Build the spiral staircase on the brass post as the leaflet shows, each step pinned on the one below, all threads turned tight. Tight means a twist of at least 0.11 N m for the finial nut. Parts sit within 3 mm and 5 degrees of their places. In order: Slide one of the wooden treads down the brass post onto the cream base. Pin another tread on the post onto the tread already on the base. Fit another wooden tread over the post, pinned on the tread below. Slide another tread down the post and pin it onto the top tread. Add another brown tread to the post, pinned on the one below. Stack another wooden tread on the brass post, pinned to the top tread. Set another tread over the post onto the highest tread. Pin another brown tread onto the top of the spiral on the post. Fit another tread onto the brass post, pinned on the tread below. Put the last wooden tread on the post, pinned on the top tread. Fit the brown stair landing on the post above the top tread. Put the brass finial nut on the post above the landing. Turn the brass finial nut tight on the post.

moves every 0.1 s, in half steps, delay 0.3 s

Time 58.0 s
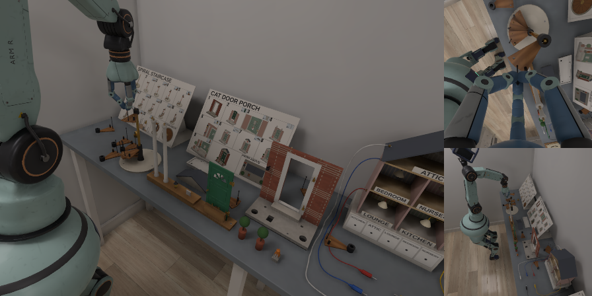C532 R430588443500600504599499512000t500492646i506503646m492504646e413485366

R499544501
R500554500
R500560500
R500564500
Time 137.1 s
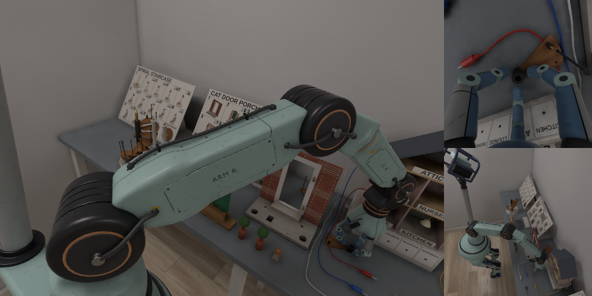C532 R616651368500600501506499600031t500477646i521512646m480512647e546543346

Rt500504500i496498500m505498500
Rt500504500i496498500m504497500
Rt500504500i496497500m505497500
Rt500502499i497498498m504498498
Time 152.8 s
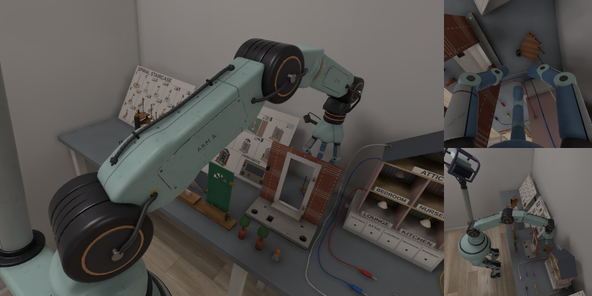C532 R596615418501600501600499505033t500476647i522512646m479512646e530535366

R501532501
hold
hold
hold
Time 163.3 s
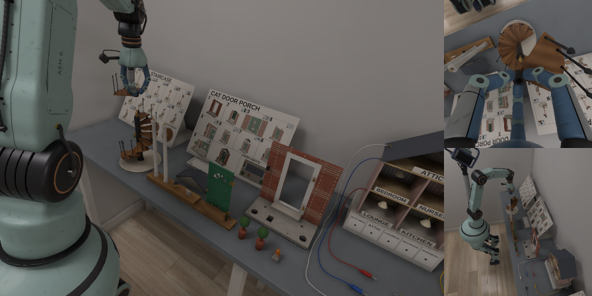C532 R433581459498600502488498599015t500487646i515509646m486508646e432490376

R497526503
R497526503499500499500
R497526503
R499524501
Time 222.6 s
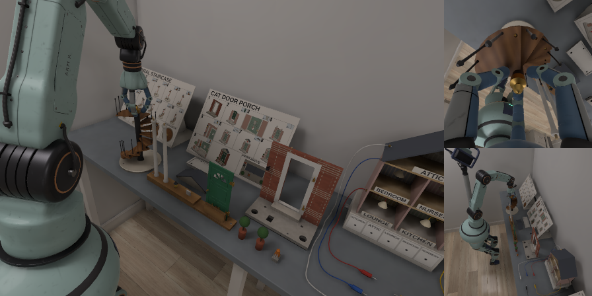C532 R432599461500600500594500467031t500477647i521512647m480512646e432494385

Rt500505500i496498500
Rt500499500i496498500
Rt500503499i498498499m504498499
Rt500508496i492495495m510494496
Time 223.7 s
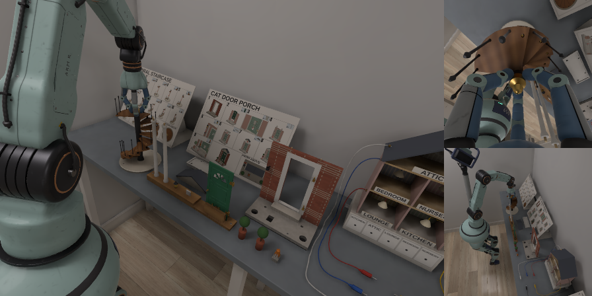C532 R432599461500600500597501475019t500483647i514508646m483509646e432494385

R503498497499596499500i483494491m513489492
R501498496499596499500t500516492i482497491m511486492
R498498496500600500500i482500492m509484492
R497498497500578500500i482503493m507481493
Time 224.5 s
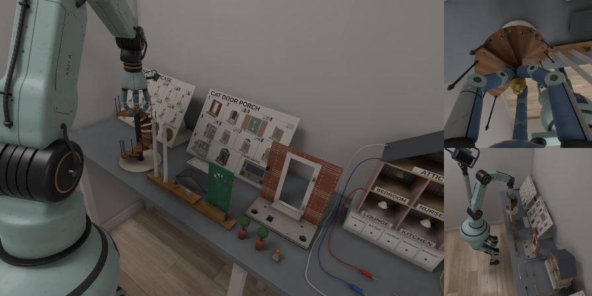C532 R433599461500600500525500403017t500485646i515498644m488516645e432494385

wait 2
Rt500507497i489504497m505488496
Rt500499500i500499500m501500500
Rt500498500i502501500m498501500
Rt500496500i503503500m496501500
Rt500493500i505507500m492500500
Rt500493500i506509500m492499500
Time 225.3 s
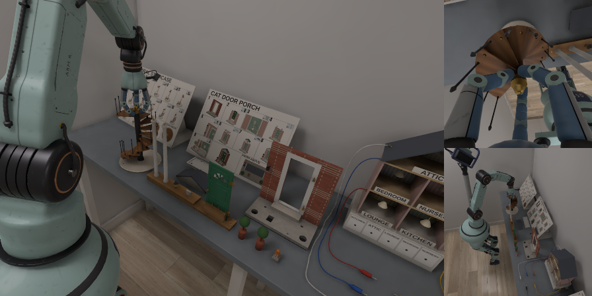C532 R432599461500600500524500403021t500484646i517499645m487517646e432494385

Ri503512501m496496500
Ri501508501
R500488500i499504501
R500468500m500498501
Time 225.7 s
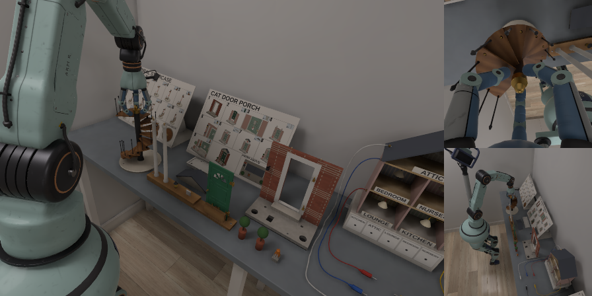C532 R432599461500600500524501403033t500476646i523508645m479516646e432494385

R500444500503500500500
R499424501508500500500
R496424504518500498500
R494442503528498499500
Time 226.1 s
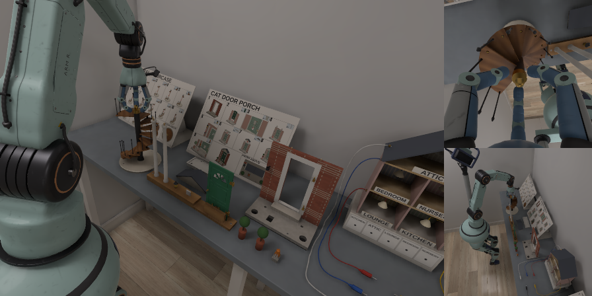C532 R432593461500600502524502403033t500476646i522512646m479513647e432493382

R493460502533498501500
R493472502534498499500
R492476500535498501500
R491478497535500501500
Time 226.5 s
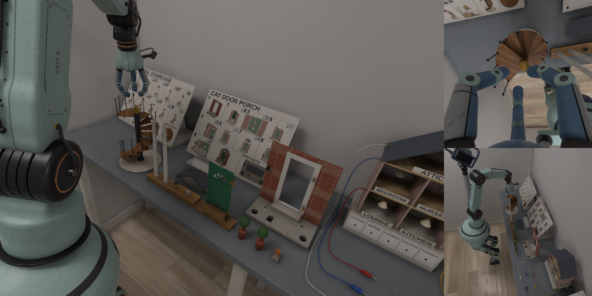C532 R431580462500598520524519405033t500476646i522512646m479512647e431488369

R493478493535500501500
R491478492534498499500
R491478489534498499500
R491478486535498501500
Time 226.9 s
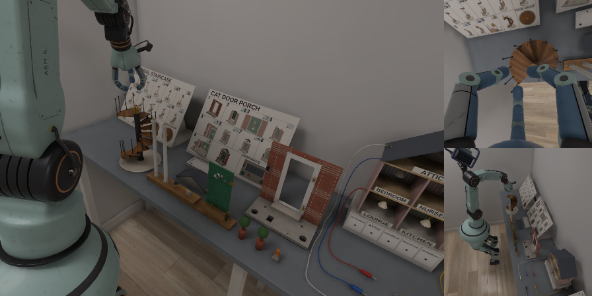C532 R429574462499589545525544414033t500476646i522512646m479512647e431485355

R492478482535498501500
R492478479534500502500
R492480479531500502500
R495484482524498501500
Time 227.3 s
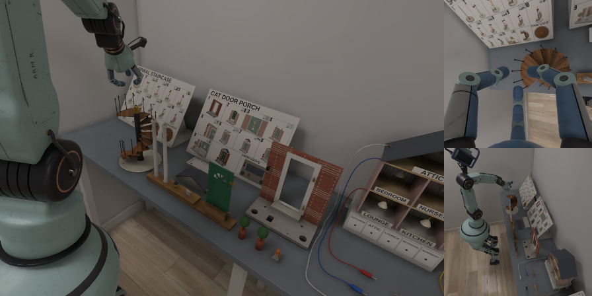C532 R428570460499577564526562426033t500476646i522512646m479512647e431484344

R495490487516498501500
R497494494
hold
hold
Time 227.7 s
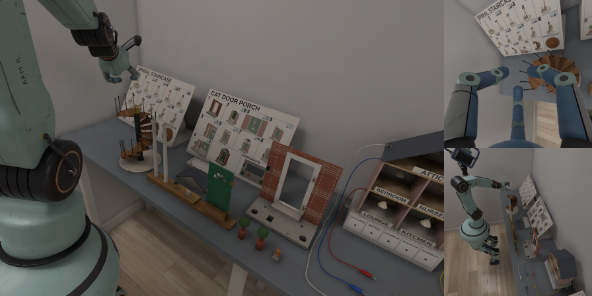C532 R426565456497561579525577442033t500476646i522512646m479512647e431484331

hold
hold
hold
hold
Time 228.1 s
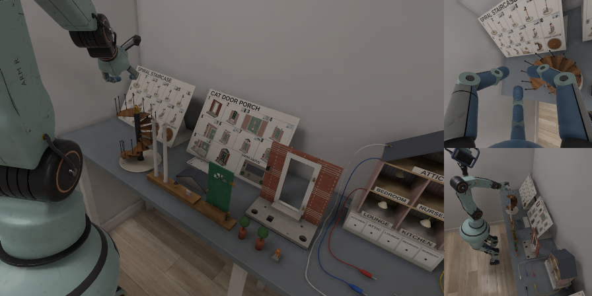C532 R426565456497561579525577442033t500476646i522512646m479512647e431484331

hold
hold
hold
hold
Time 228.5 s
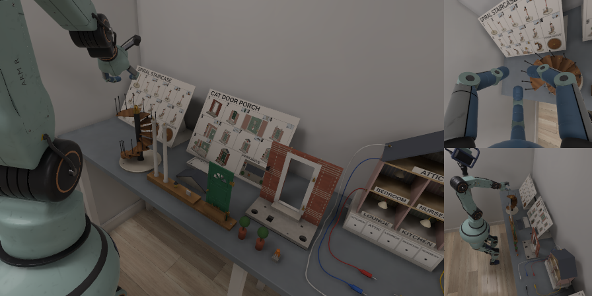C532 R426565456497561579525577442033t500476646i522512646m479512647e431484331

done
